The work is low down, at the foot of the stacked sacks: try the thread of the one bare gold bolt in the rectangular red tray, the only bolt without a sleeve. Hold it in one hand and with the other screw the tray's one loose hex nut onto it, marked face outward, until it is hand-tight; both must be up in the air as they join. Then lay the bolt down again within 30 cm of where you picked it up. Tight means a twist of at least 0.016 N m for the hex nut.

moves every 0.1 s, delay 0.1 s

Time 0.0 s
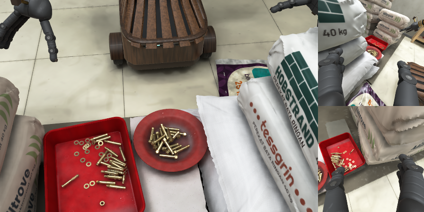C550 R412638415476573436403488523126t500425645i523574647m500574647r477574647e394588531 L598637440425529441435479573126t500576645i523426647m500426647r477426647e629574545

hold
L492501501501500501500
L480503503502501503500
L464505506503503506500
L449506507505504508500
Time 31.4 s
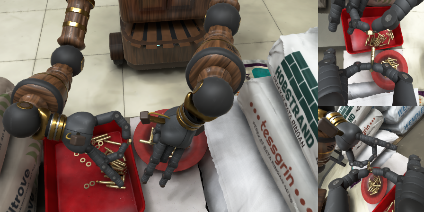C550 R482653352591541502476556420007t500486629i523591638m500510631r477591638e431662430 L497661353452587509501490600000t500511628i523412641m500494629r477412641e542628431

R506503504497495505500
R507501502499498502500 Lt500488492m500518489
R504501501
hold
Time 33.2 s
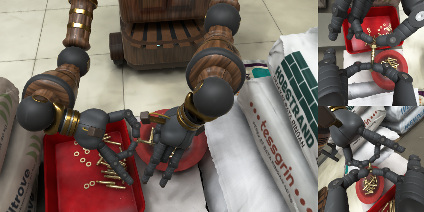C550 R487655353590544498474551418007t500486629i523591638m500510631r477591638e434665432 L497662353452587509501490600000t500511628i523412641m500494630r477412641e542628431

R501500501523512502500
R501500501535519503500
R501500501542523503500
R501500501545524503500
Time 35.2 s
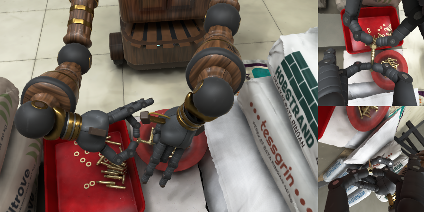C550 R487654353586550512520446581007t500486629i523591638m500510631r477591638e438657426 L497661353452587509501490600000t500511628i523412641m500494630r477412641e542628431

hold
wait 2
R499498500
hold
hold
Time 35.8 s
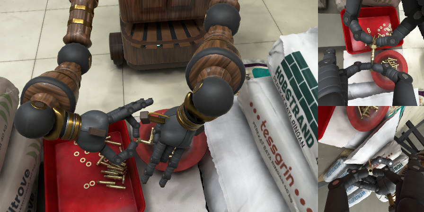C550 R487654353586550512520446582007t500486629i523591638m500510631r477591638e438657426 L497661353452587509501490600000t500511628i523412641m500494630r477412641e542628431

R499499500
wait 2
R499499500499500500500t500503499m500496497
R499499500498499500500t500501500m500498499
Rt500499500m500501500
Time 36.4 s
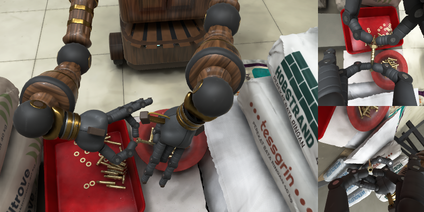C550 R487654353586550512520447583003t500487629i523591638m500508629r477591638e437657426 L497661353452587509501490600000t500511628i523412641m500494630r477412641e542628431

R501500500497498500500t500493500i500504497m500509501r500504497
R501500500485492499500t500494500i500507495r500507494
R500500501473486497500t500496500
R500500501464482497500i500506495r500507494
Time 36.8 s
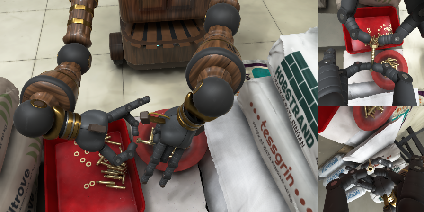C550 R487654353585551511512461591015t500482629i523596635m500515630r477595635e437657426 L497661353452587509501490600000t500511628i523412641m500494630r477412641e542628431

R500500500459480496500r500506495
R500499500458478496500
R500501501458477496500i500504496
R500500501457477496500
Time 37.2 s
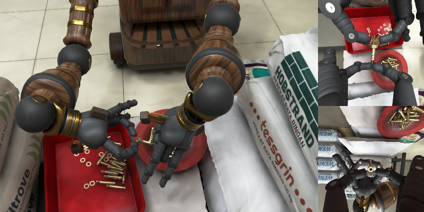C550 R487654353586551506477528593018t500481629i523599633m500517630r477602630e437660428 L497661353452587509501490600000t500511628i523412641m500494630r477412641e542628431

R500500500457478496500i500504496
R500500500457477496500i500502498
R500501500458477496500i500505496
R500500499458477496500
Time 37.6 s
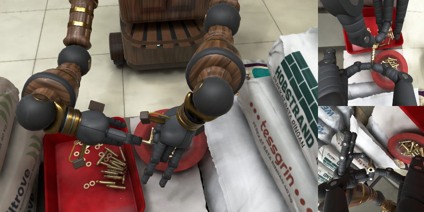C550 R487655353587549503455576546018t500481629i523598634m500517630r477602630e436662429 L497661353452587509501490600000t500511628i523412641m500494630r477412641e542628431

R500499499457477497500
R500499500457476497500
R500500500458476497500
R500500499458476497500 Lt500489493m500519486
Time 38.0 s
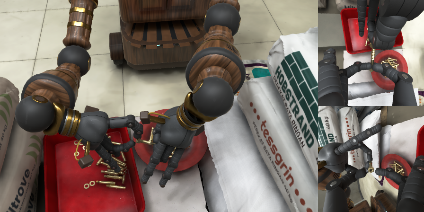C550 R487655353588548504455586475018t500481629i523601630m500517630r477602630e436662429 L497661353452587509501490600000t500511628i523412641m500494630r477412641e542628431

R500499499459477497500
R501499500462479497500
R501499500468482498500
R500500500481489499500
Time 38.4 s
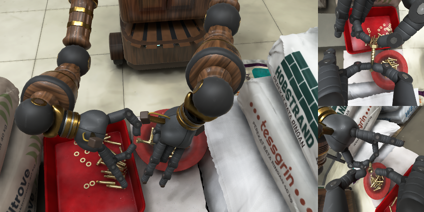C550 R487655353588547505474557422018t500481629i523602630m500517630r477602630e436661429 L497661353452587509501490600000t500511628i523412641m500494630r477412641e542628431

hold
hold
hold
Rt500504500m500496500
R501500500501501500500t500505500
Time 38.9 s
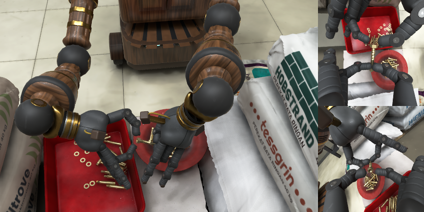C550 R487655353588547505477552418017t500482629i523602630m500516630r477602630e436661429 L497661353452587509501490600000t500511628i523412641m500494630r477412641e542628431

R501500500502501500500t500505500m500496500
R500499500503502500500t500504500m500495500
R500499500508504501500t500503500
R500500501516508501500t500500499m500498499
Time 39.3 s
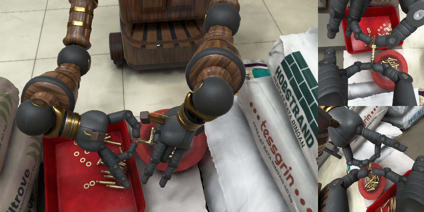C550 R487655353588547505474558423007t500486629i523602630m500511630r477602630e436661429 L497661353452587509501490600000t500511628i523412641m500494630r477412641e542628431

R500500501528515502500t500502498i500499501m500496498r500497503
R500500501539521503500t500504497i500495504m500493496r500494505
R500499501544523503500i500492506
R500499501545524503500t500505497i500493506m500492496r500494505
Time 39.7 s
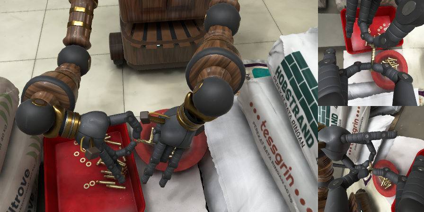C550 R487655353588547505456585472007t500486629i523597634m500511630r477597634e436661429 L497661353452587509501490600000t500511628i523412641m500494630r477412641e542628431

R500499500545524503500i500494505r500494505
R500500501545524503500i500493504r500493505
R500499501545524503500
R500499501545524503500
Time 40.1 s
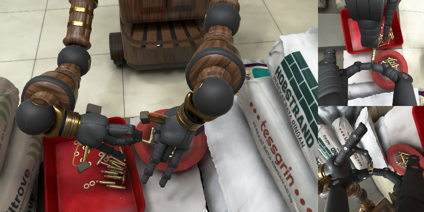C550 R487655353588547505456577546007t500486629i523587641m500511630r477590639e436662429 L497661353452587509501490600000t500511628i523412641m500494630r477412641e542628431

R501499501545524503500i500502499r500496503
R501499501545524503500r500495503
R501499500545524503500
R500499500545524503500r500499500
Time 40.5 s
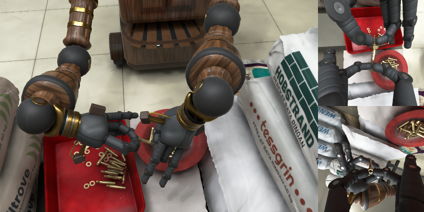C550 R488655354588547505481525595007t500486629i523588641m500511630r477585642e436662429 L497661353452587509501490600000t500511628i523412641m500494630r477412641e542628431

R500499500545524503500r500499500
R501498500545524503500r500498501
R501498500545524503500r500496502
R501499500533518502500
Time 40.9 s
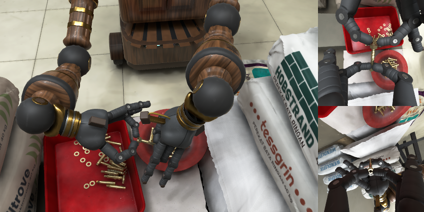C550 R488654354588547505517459590007t500486629i523589640m500511630r477583643e436662429 L497661353452587509501490600000t500511628i523412641m500494630r477412641e542628430

R500500500515508501500
Rt500505498r500497501
hold
Rr500498501 Lt500489494m500519485
Rt500502499m500496498r500501500
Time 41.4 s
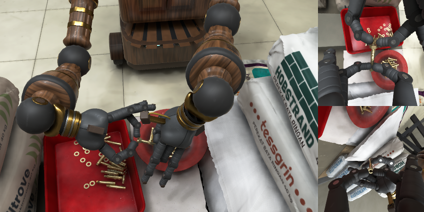C550 R488655353588547505523448582007t500486629i523589640m500511630r477579644e436662429 L497661353452587509501490600000t500511628i523412641m500494630r477412641e542628431

R500499500498499500500t500499500m500500499
R500499500492496499500t500498500m500502500
R500499501484491499500t500496500m500503500
R500500501473485498500t500496500m500504501
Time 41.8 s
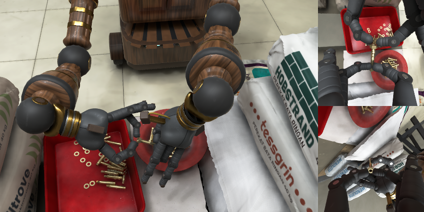C550 R488654353588547505519455587008t500485629i523589640m500512630r477580644e436662429 L497661353452587509501490600000t500512628i523412641m500494630r477412641e542628431

R500500500463480497500i500507495r500511493
R500501500457478497500t500499500i500506496m500502500r500516490
R500500500455477497500i500510492r500516489
R500500500456476498500i500508493m500501500r500512491
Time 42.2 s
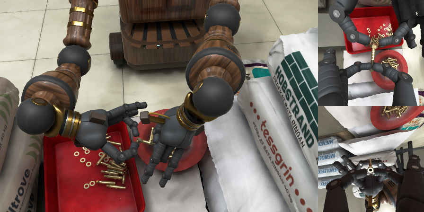C550 R488655354588547505490509599015t500482629i523594637m500515631r477592638e436662429 L497661353452587509501490600000t500512628i523412641m500494630r477412641e542628431

R499500500456476498500r500508494
R500500500455477497500i500505496r500505496
R500500500456477497500
R500499499456476497500r500501499
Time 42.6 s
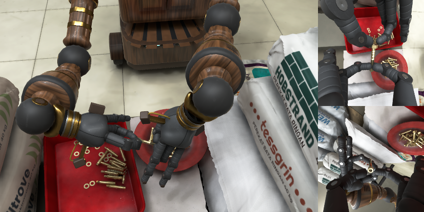C550 R488655354588547505461567563015t500482629i523602630m500516631r477602630e436662429 L497661353452587509501490600000t500512628i523412641m500494630r477412641e542628431

R500499499455476497500
R500500500455476497500
R500500500456477497500
R500499499456477497500
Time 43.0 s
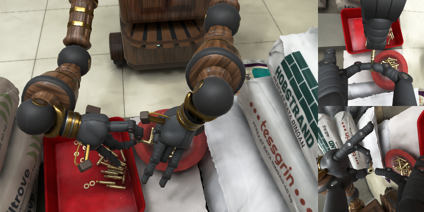C550 R487655353588547505453588492015t500482629i523603629m500516631r477602629e436661429 L497661353452587509501490600000t500512628i523412641m500494630r477412641e542628431

R500499499456476497500
R500499500456476497500
R500499500461480497500
R500500500477489499500
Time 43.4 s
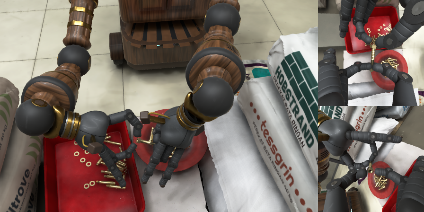C550 R488655353588547506469567433015t500482629i523602629m500516631r477602629e436661429 L497661353452587509501490600000t500512628i523412641m500494630r477412641e542628431

R500500500493496500500
hold
hold
Rt500505500m500495500
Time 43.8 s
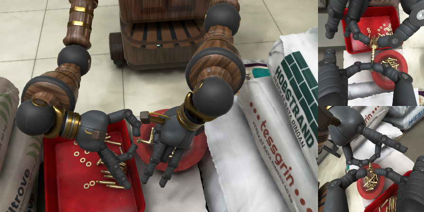C550 R487655353588547505477552418015t500482629i523602629m500516631r477602629e436661429 L497661353452587509501490600000t500512628i523412641m500494630r477412641e542628431

R500499500501501500500
R500499500502501500500t500505500m500495500
R500500500503502500500t500500499m500498499
R500500500508505501500t500502498i500499501m500496497r500498502
R500500501516508501500t500504497i500495504m500493495r500494505
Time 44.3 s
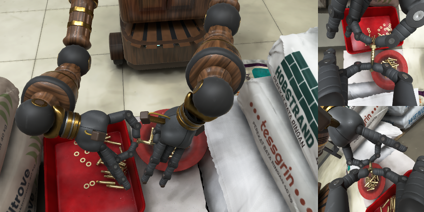C550 R488655353588547505476554420007t500486629i523602629m500511631r477602629e436661429 L497661353452587509501490600000t500511628i523412641m500494630r477412641e542628431

R500499501528514501500i500492506m500493496
R500500500539521502500m500492496r500494505
R500500501544524503500t500505497i500494505r500494505
R500500501545524503500i500493504r500493505
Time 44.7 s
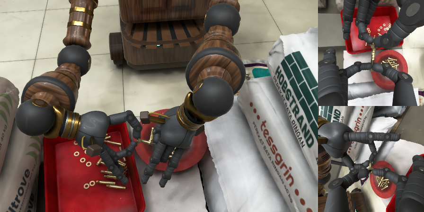C550 R488655353588547505458583463007t500486629i523595635m500511630r477596635e436662429 L497661353452587509501490600000t500512628i523412641m500494630r477412641e542628431

R500499501545523503500i500493504r500493505
R500499501545524503500i500493504
R500499501545524503500i500493504r500496503
R500499501545524503500
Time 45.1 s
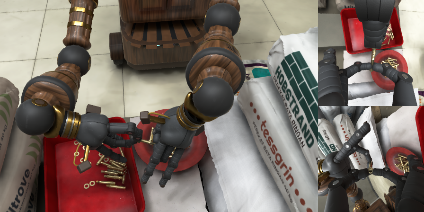C550 R487655353588547505454584529007t500486629i523588640m500511630r477589640e436662429 L497661353452587509501490600000t500512628i523412641m500494629r477412641e542628431

R501499501545524503500i500493504r500499501
R501499501545524503500i500494503r500501499
R501499500545524503500
R501498500545524503500
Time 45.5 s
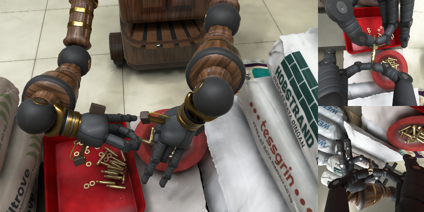C550 R488655354588547505477533592007t500486629i523579645m500511630r477586642e436662429 L497661353452587509501490600000t500512628i523412641m500494629r477412641e542628431

R501498500545524503500
R500499500545524502500
R500499500545524502500
R500499500534517502500
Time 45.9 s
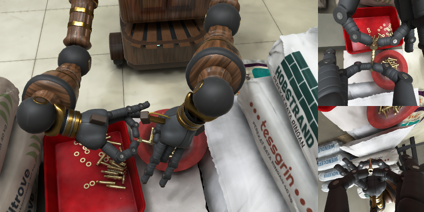C550 R488655354588547505513467594007t500486629i523578645m500511630r477585643e436662429 L497661353452587509501490600000t500512628i523412641m500494629r477412641e542628430

R501499500515508501500
hold
R500500500500500500500
hold
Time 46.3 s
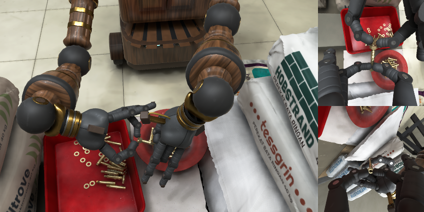C550 R488655353588547505523448582007t500486629i523578645m500511630r477584643e436662429 L497661353452587509501490600000t500512628i523412641m500494629r477412641e542628431

Rm500493496
R500499501499499500500t500502499m500496499r500502499
R500499501498499500500t500499500m500500501r500501500
R500499500492496500500t500498500m500502500
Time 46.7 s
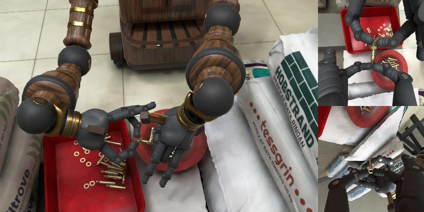C550 R488655354588547505523448582007t500486629i523578645m500511630r477584643e436662429 L497661353452587509501490600000t500512628i523412641m500494629r477412641e542628430

R500500500484491499500t500497500m500503500
R500500500473485498500t500496500m500504500r500499500
R500500500463480497500t500498500i500508496m500504500r500506496
R500500500457478497500i500515491r500512492
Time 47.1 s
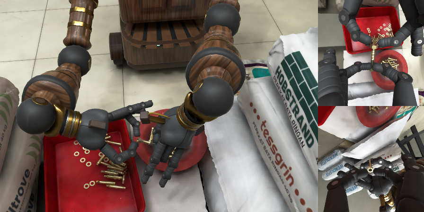C550 R488655354588547506506476597013t500483629i523578645m500514631r477584643e436662429 L497661353452587509501490600000t500512628i523412641m500494629r477412641e542628431

R500500500456477497500i500519488r500513491
R499500500456477497500i500515490r500510493
R500500500455477497500i500511492
R500501500455476498500r500504496
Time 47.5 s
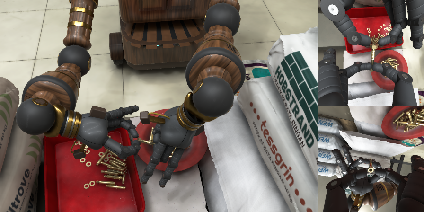C550 R488655354588547505473541587015t500483629i523598633m500516631r477597634e436662429 L497661353452587509501490600000t500512628i523412641m500494629r477412641e542628431

R500500500456476498500r500504496
R500499500456477497500i500502498r500504497
R500500499456477497500
R500500499455476497500
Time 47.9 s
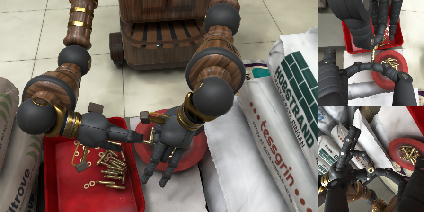C550 R488655353588547505455580539016t500483629i523602630m500516631r477601630e436662429 L497661353452587509501490600000t500512628i523412641m500494629r477412641e542628431

R500499500455476497500
R500499500456477497500
R500499499456477497500 Lt500488492m500519486
R500499499456476497500
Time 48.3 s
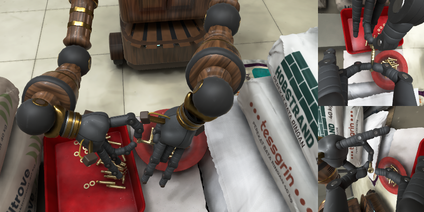C550 R488655353588547505460580456016t500483629i523602629m500516631r477603629e436661429 L497661353452587509501490600000t500512628i523412641m500494629r477412641e542628431

R500499500461479498500
R500500500478488499500
R500500500493496499500
hold
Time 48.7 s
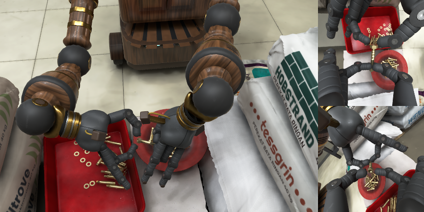C550 R488655353588547505477552418016t500483629i523602629m500516631r477603629e436661429 L497661353452587509501490600000t500511628i523412641m500494629r477412641e542628431

hold
R500499500501501500500t500505500m500495500
hold
R500500500502501501500m500495500
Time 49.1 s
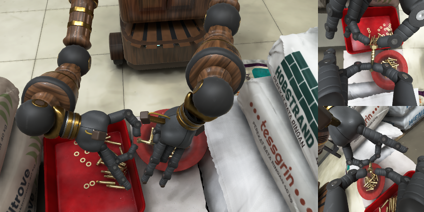C550 R488655353588547505477553418012t500484629i523602629m500514631r477603629e436661429 L497661353452587509501490600000t500511628i523412641m500494629r477412641e542628431

R500500501503502501500t500499500m500499499
R500499501508504500500t500501499i500498502m500496498r500498502
R500500500515508501500t500503497i500494505m500494496r500495504
R500500500528515502500t500505497m500492496r500494505
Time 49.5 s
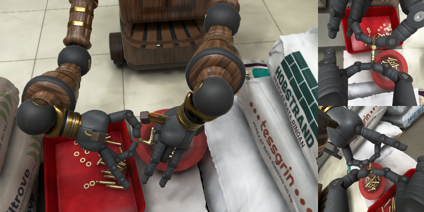C550 R488655353588547505473560425007t500486629i523602630m500511630r477602630e436661429 L497661353452587509501490600000t500511628i523412641m500494629r477412641e542628431

R500499501539521502500i500494505r500494505
R500500501544523503500i500494505r500494505
R500500501545524503500i500493505r500494505
R500499501545524503500i500493505r500493505
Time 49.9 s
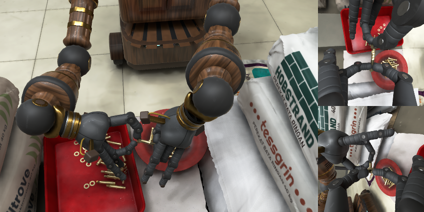C550 R488655353588547505455587481007t500486629i523594636m500511630r477595636e436662429 L497661353452587509501490600000t500511628i523412641m500494629r477412641e542628431

R500499501545524503500i500493504
R500499501545524503500i500493504
R500499501545524503500i500493504r500498501
R500499500545524503500i500493504r500498501
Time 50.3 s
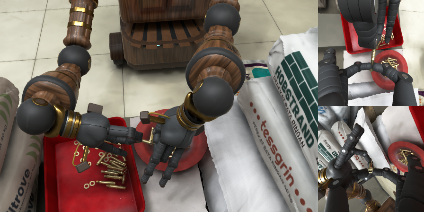C550 R488655354588547505458573555007t500486629i523586641m500511630r477589640e436662429 L497661353452587509501490600000t500511628i523412641m500494629r477412641e542628431

R501499500545524503500r500497502
R501499501545524503500r500496502
R501499501545524503500
R500499500545524503500
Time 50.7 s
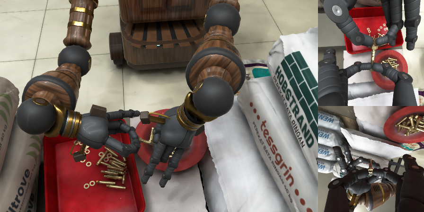C550 R488655354588547505485517597007t500486629i523580644m500511630r477585642e436662429 L497661353452587509501490600000t500511628i523412641m500494629r477412641e542628431

R501498500545524503500r500498501
R501498500545524503500r500497501
R500499500533518502500
R500500500515508501500r500497501
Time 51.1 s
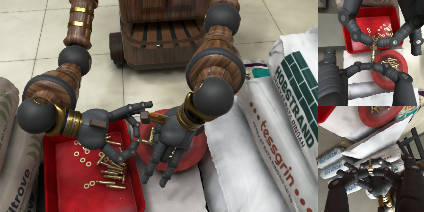C550 R488655354588547505520454586007t500486629i523580645m500511630r477581644e436662429 L497661353452587509501490600000t500511628i523412641m500494629r477412641e542628431

R500500500504502500500r500497501
hold
Rt500505498
R500499500499499500500t500502499m500496498
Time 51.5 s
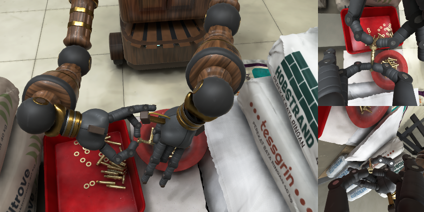C550 R488655354588547505523447582007t500486629i523580645m500511630r477578645e436662429 L497661353452587509501490600000t500511628i523412641m500494629r477412641e542628430

R500499500498499500500t500499500m500501500r500501500
R500499500492496499500t500498500m500502500
R500500501483491499500t500497500m500503500
R500500501473485498500t500496500m500504500
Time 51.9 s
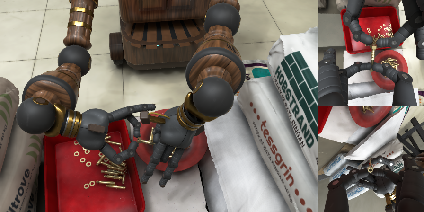C550 R488655354588547505517459589010t500485629i523580645m500512630r477579645e436662429 L497661353452587509501490600000t500511628i523412641m500494629r477412641e542628431

R500500500463480498500t500498500i500510494r500511494
R500500500457478497500i500516490r500514492
R500500500456477497500i500517489m500502500r500514492
R499500500456476497500i500513491r500513491
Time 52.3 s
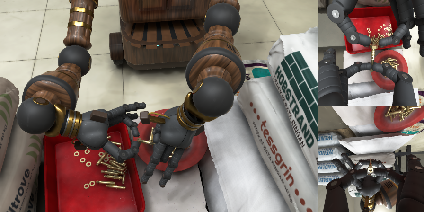C550 R488655354588547505485517597015t500483629i523594636m500515630r477592638e436662429 L497661353452587509501490600000t500511628i523412641m500494629r477412641e542628431

R500499500456476497500i500508493r500510492
R500500500455477497500r500506495
R500500499455477497500i500503498r500504497
R499500499456477497500i500502498r500503497
